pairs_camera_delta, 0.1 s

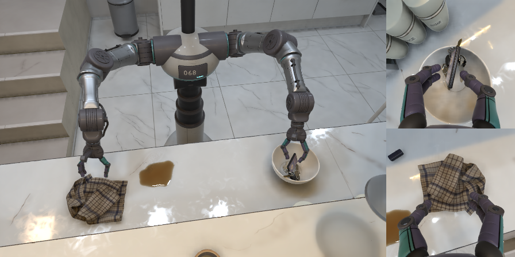R -292 133 867, -9 91 40, -100 -9 -1, 54, tips 0 -33 96, 8 32 97, -8 32 97. L 310 89 900, 0 96 28, -86 -15 49, 27, tips 0 19 96, 8 -19 96, -8 -20 96. Camera 863, 0 -62 -78

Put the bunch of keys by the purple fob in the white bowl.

R: grip=+1 thumb thumb_x=+0 thumb_y=+0 thumb_z=+1 index index_x=+0 index_y=+0 index_z=+0 middle middle_x=+0 middle_y=+0 middle_z=+0 | L: position x=+2 y=+12 z=+6 rotation rx=-0.1 ry=-0.1 rz=+0.1 grip=+1 thumb thumb_x=+0 thumb_y=+1 thumb_z=+1 index index_x=+0 index_y=+0 index_z=+0 middle middle_x=+0 middle_y=+1 middle_z=+0
